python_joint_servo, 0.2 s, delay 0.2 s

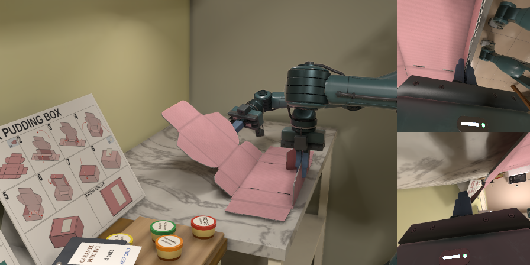R joints 59 29 -53 45 125 -62 95, 653 -150 72, 30 88 -37, -95 32 0, 0. L joints 95 22 -108 107 91 -74 -6, 385 44 49, -3 0 -100, -100 -1 3, 3. Torso joints 367. Base. Camera 189 1359 549, 34 -90 -29, -93 -36 1
right.servo_j([1.023, 0.498, -0.916, 0.787, 2.179, -1.087, 1.660])
right.gripper.move(0.000)
left.servo_j([1.654, 0.385, -1.878, 1.870, 1.596, -1.291, -0.100])
left.gripper.move(0.003)
torso.move(0.367)
base.move(0.000, 0.000, 0.000)

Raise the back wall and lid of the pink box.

right.servo_j([1.056, 0.518, -0.877, 0.816, 2.241, -1.384, 1.598])
left.servo_j([1.644, 0.372, -1.884, 1.850, 1.605, -1.295, -0.146])
left.gripper.move(0.000)
